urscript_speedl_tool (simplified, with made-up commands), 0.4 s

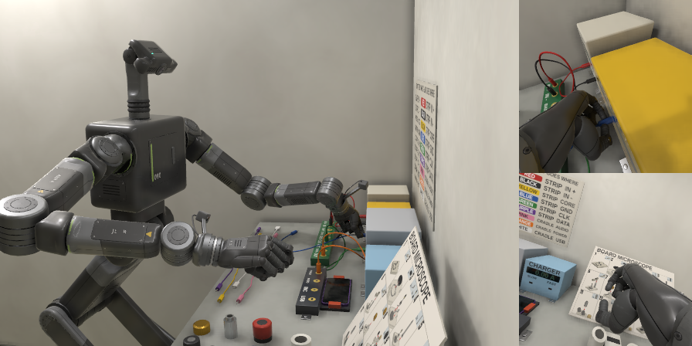R 26 404 909, 63 75 20, 77 -57 -28, 9, tips 18 30 106, 18 64 108, 7 44 74, -10 41 66, -21 39 60. L 313 554 1486, 39 90 -20, -24 -11 -96, 1, tips 15 -36 105, 18 -59 109, 6 -45 62, -10 -43 56, -22 -42 51. Base. Camera 1339, -1 21 98, 100 5 0

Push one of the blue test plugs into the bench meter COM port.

right: speedl(in_tool([0.000, 0.000, 0.000, 0.00, 0.00, 0.00]), a=5)
right: rq_move(232)
right: set_thumb([0.000, 0.000, 0.000])
right: set_index([0.000, 0.000, 0.000])
right: set_middle([0.000, 0.000, 0.000])
right: set_ring([0.000, 0.000, 0.000])
right: set_little([0.000, 0.000, 0.000])
left: speedl(in_tool([-0.002, 0.001, 0.001, 0.00, 0.00, 0.00]), a=5)
left: rq_move(229)
left: set_thumb([0.002, 0.017, 0.002])
left: set_index([-0.003, -0.016, -0.001])
left: set_middle([0.000, 0.001, 0.014])
left: set_ring([0.002, 0.004, 0.004])
left: set_little([0.000, 0.000, 0.000])
set_base([0.000, 0.000, 0.000])
